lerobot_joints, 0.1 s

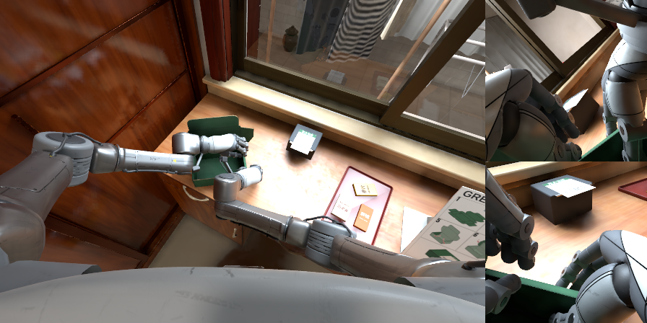R joints 23 1 -68 64 -25 -88 167, 572 0 30, 59 17 -79, 22 -98 -5, 25, tips 15 30 134, 25 72 135, 6 71 135, -12 72 132. L joints 48 37 -96 74 31 28 17, 603 24 99, 21 -54 -81, -12 81 -57, 6, tips 16 -38 134, 24 -59 134, 6 -61 134, -11 -63 131. Torso joints 932. Base. Head 2 58. Camera 124 4 816, 53 2 -85, 4 -100 0
{"right_j1.pos": 23.3, "right_j2.pos": 0.6, "right_j3.pos": -67.7, "right_j4.pos": 64.0, "right_j5.pos": -24.9, "right_j6.pos": -87.6, "right_j7.pos": 166.5, "right_grip.pos": 25, "right_thumb_x.pos": 15.1, "right_thumb_y.pos": 29.7, "right_thumb_z.pos": 134.5, "right_index_x.pos": 24.7, "right_index_y.pos": 71.7, "right_index_z.pos": 135.1, "right_middle_x.pos": 5.9, "right_middle_y.pos": 71.1, "right_middle_z.pos": 135.5, "right_ring_x.pos": -11.7, "right_ring_y.pos": 71.8, "right_ring_z.pos": 131.6, "left_j1.pos": 48.1, "left_j2.pos": 36.7, "left_j3.pos": -96.0, "left_j4.pos": 74.1, "left_j5.pos": 31.3, "left_j6.pos": 28.0, "left_j7.pos": 17.4, "left_grip.pos": 6, "left_thumb_x.pos": 16.5, "left_thumb_y.pos": -38.0, "left_thumb_z.pos": 134.5, "left_index_x.pos": 24.3, "left_index_y.pos": -59.2, "left_index_z.pos": 134.3, "left_middle_x.pos": 6.3, "left_middle_y.pos": -61.4, "left_middle_z.pos": 134.4, "left_ring_x.pos": -11.3, "left_ring_y.pos": -63.4, "left_ring_z.pos": 131.4, "t1.pos": 931.8, "forward.pos": 0.0, "left.pos": 0.0, "turn_left.pos": 0.0, "pan.pos": 2.0, "tilt.pos": 58.1}

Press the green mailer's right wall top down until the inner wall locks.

{"right_j1.pos": 23.3, "right_j2.pos": 0.5, "right_j3.pos": -67.7, "right_j4.pos": 63.7, "right_j5.pos": -24.9, "right_j6.pos": -87.4, "right_j7.pos": 166.7, "right_grip.pos": 24, "right_thumb_x.pos": 15.8, "right_thumb_y.pos": 30.7, "right_thumb_z.pos": 134.4, "right_index_x.pos": 24.7, "right_index_y.pos": 71.9, "right_index_z.pos": 135.2, "right_middle_x.pos": 5.9, "right_middle_y.pos": 71.3, "right_middle_z.pos": 135.6, "right_ring_x.pos": -11.7, "right_ring_y.pos": 72.0, "right_ring_z.pos": 131.7, "left_j1.pos": 48.1, "left_j2.pos": 36.7, "left_j3.pos": -96.1, "left_j4.pos": 73.9, "left_j5.pos": 31.3, "left_j6.pos": 28.2, "left_j7.pos": 17.4, "left_grip.pos": 8, "left_thumb_x.pos": 16.5, "left_thumb_y.pos": -38.4, "left_thumb_z.pos": 134.9, "left_index_x.pos": 24.8, "left_index_y.pos": -63.1, "left_index_z.pos": 135.5, "left_middle_x.pos": 6.3, "left_middle_y.pos": -62.1, "left_middle_z.pos": 134.6, "left_ring_x.pos": -11.4, "left_ring_y.pos": -63.2, "left_ring_z.pos": 131.3, "t1.pos": 931.9, "forward.pos": 0.0, "left.pos": 0.0, "turn_left.pos": 0.0, "pan.pos": 2.0, "tilt.pos": 58.1}
